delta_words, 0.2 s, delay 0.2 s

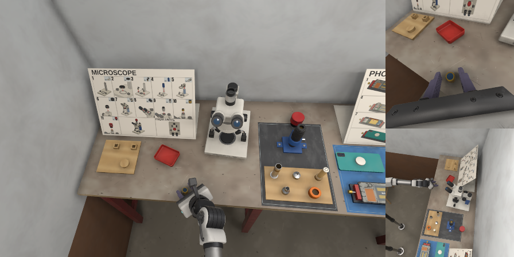R -105 896 285, -43 67 61, 82 0 58, 41. Base. Camera 924, -7 85 52, 100 8 0

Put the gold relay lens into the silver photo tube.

R close 40 B500500500
